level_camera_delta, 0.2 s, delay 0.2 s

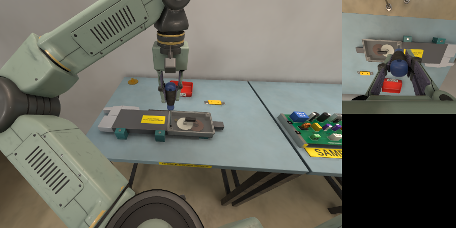R -1 239 327, 0 100 0, -100 0 1, 31. Base. Head -17 45. Camera 458, 0 71 71, 100 0 0

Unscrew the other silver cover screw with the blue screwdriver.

R500503500500558500469 B500500500
